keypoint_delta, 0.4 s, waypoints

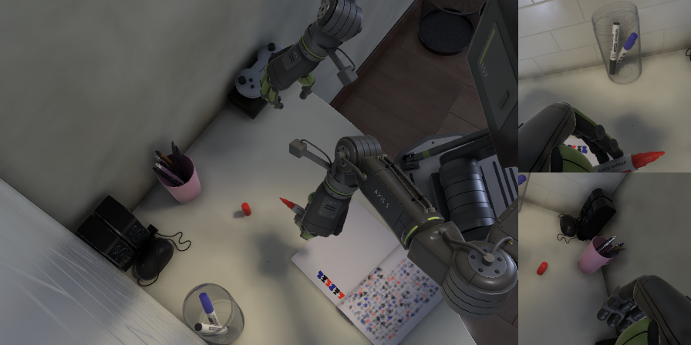R -37 1037 608, 1 100 1, -96 1 -27, 36, tips 15 21 124, 21 72 126, 4 72 125, -12 73 122, -27 75 110. L -16 1129 383, -26 94 24, 32 -15 93, 10, tips 12 -28 125, 28 -51 125, 9 -56 125, -10 -38 58, -21 -41 53. Camera 1259, -9 91 39, 100 10 0

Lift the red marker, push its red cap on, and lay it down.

R440578412498500513497500488t500500500i500500499r500500500 L516486442496478538488475565t506466487i491516493m496517491r500500500l500500501
